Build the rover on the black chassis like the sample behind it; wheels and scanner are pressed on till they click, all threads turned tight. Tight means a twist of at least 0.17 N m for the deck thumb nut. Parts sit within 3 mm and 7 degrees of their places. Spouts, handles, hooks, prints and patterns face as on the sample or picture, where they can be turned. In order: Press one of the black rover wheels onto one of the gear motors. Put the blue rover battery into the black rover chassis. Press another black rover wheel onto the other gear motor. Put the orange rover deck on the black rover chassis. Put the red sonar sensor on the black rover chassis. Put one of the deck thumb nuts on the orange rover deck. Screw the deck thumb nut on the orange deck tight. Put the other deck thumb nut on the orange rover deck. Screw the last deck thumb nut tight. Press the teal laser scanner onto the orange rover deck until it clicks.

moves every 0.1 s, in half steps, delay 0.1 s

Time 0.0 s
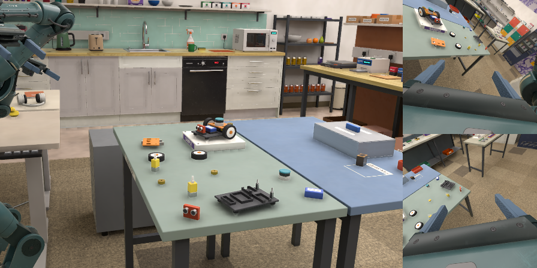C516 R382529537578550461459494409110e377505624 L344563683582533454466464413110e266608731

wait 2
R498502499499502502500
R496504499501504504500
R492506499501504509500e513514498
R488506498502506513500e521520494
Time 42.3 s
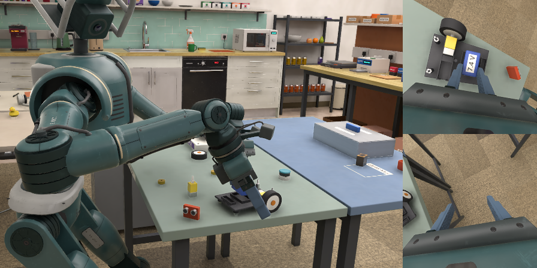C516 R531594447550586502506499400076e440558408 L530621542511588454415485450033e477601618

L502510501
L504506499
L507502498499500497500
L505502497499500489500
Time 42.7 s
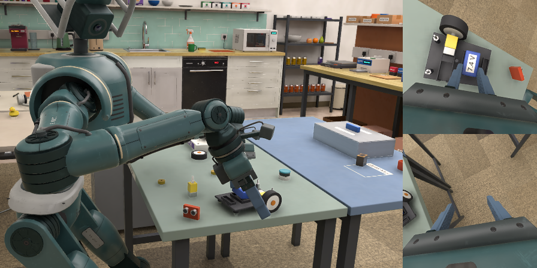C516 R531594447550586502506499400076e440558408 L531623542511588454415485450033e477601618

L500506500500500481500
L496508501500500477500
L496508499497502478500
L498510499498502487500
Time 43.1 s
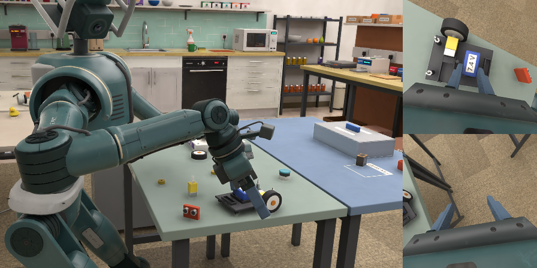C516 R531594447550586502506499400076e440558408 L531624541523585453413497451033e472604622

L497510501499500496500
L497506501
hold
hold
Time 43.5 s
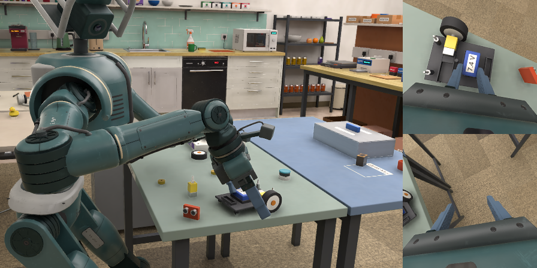C516 R531594447550586502506499400076e440558408 L530626542527584453413500451033e471605623

L500500500500500500510
L500500500500500500509
hold
hold
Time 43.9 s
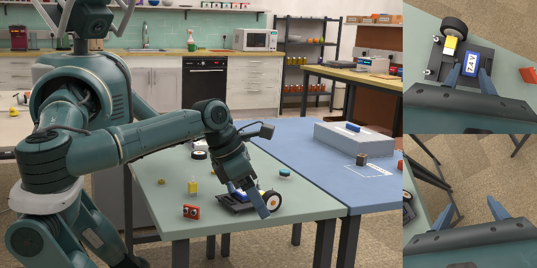C516 R531594447550586502506499400076e440558408 L530626542527584453413500451042e471605623

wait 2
L496484511503502499500
L490468528507504498500
L481466563518508496500e502480537
L470474593530514493540e493474557
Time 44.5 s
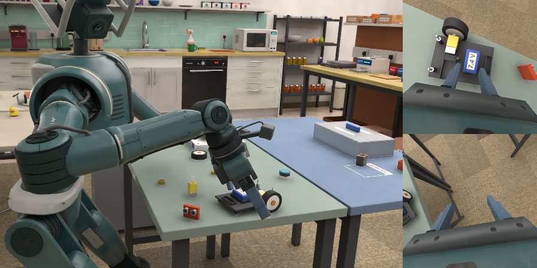C516 R531594447550586502506499400076e440558408 L529622546527585455412503453042e472602627

L465480617539520492500e488462572
L463488629544524494500e480456578
L459496634547526497500e474456576
L460498636547526499500
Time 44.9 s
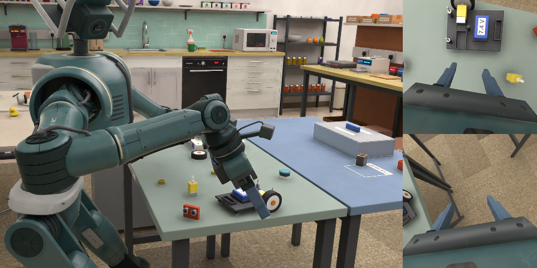C516 R531594447550586502506499400076e440558408 L521618571527594478407520470068e467594643

L460500636547526503500
L461502634547526505500
L459504634546526507500
L459506634545528509500
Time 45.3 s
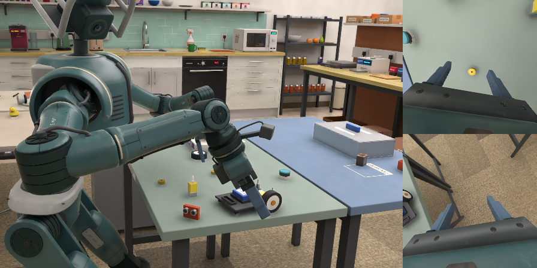C516 R531594447550586502506499400076e440558408 L513618600524597506403524497082e458584659

L461506634547528512500
L462508631544524513500
L463512622541522516500
L465518609537520517500
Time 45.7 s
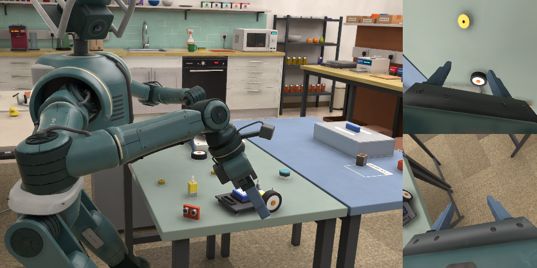C516 R531594447550586502506499400076e440558408 L504619629519592534403512522082e444574669

L476526578525514513500
L487528544515508507500
L494518517
hold
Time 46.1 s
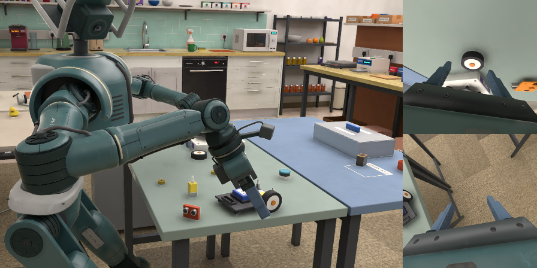C516 R531594447550586502506499400076e440558408 L500625644516587547405500532082e438571672

hold
hold
hold
L502506511
L506514521
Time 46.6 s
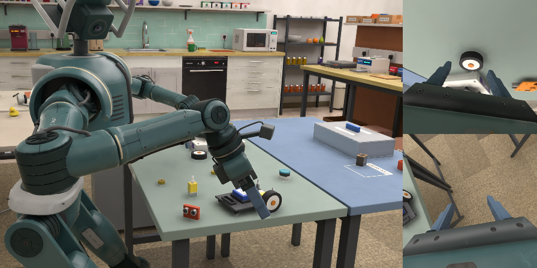C516 R531594447550586502506499400076e440558408 L500625644516587547405500532082e438571672

L505524523
L502532518
L501534511
L501528504
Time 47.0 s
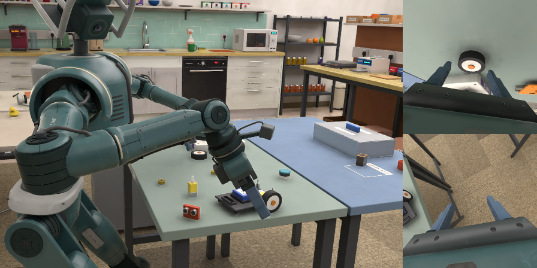C516 R531594447550586502506499400076e440558408 L500631649516587547405500532082e436571672

L500516500
hold
hold
L500498500500500500469
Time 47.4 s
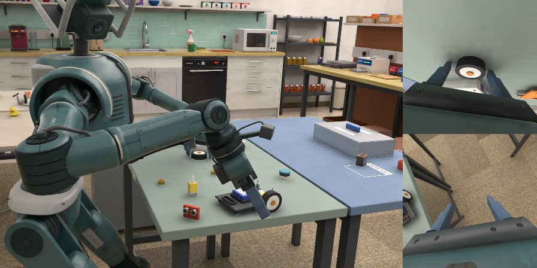C516 R531594447550586502506499400076e440558408 L500633649516587547405500532082e436572672

hold
L500500500
hold
hold
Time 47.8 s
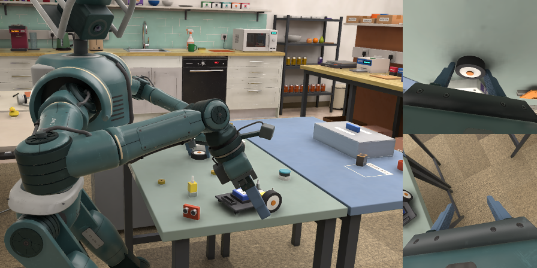C516 R531594447550586502506499400076e440558408 L500633649516587547405500532063e436572672

hold
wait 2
L501484492499504502500
L498466480498512506500
L499456453494530513500
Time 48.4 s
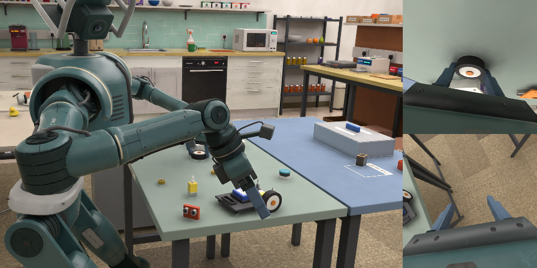C516 R531594447550586502506499400076e440558408 L500631648516587546406499534062e437571672

L497456423487550519500
L496460395484570522500
L494464380482584523500
L493468371483592520500
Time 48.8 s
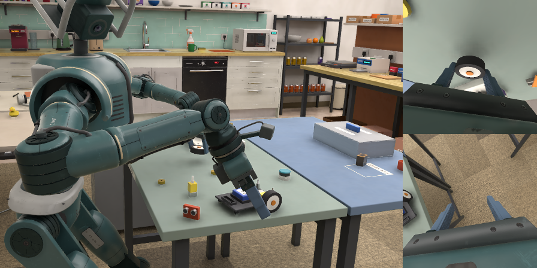C516 R531594447550586502505499400076e440558408 L499622629520593530430492571062e442571670

L493472367482594515500
L493474365482594509500
L493474365482596502500
L493476365483596494500
